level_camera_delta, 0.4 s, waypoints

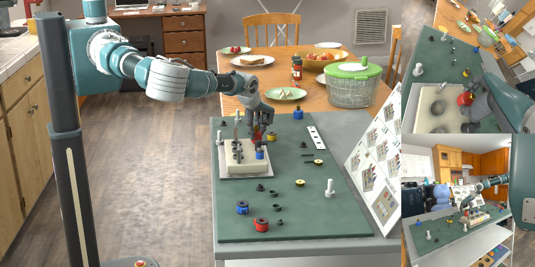R 143 661 1672, -1 100 1, 56 0 83, 28, tips 16 26 124, 24 68 125, 7 69 125, -10 41 57, -22 41 52. Base. Camera 1548, -2 36 93, 100 5 0

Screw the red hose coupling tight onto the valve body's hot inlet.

R500501498499564500485t501520494i498489497m500489496r499500500l500500500 B500500500
